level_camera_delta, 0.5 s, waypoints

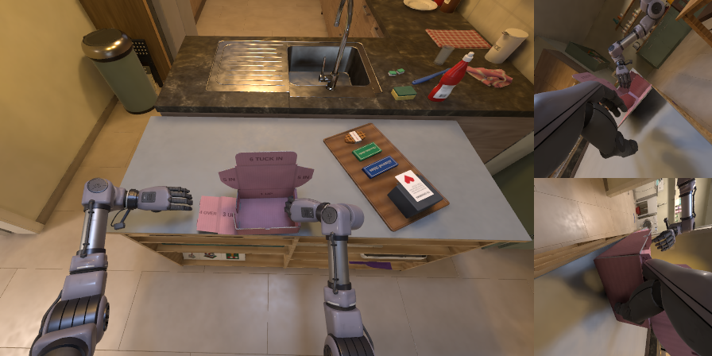R 108 731 325, -9 76 64, -99 2 -15, 5, tips 16 40 123, 22 60 125, 5 59 125, -12 58 121, -31 61 109. L -300 693 312, 46 85 26, -89 46 9, 53, tips 15 -13 125, 24 -81 125, 5 -81 125, -14 -81 122, -35 -81 109. Base. Head 0 58. Camera 1597, 0 85 53, 100 0 0

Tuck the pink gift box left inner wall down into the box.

R500501500500500500495t502510497i500495498m500496499r500498499l500499500 L527522502500503493500t500500500i500500500m500500500r500500500l500500500 B500500500
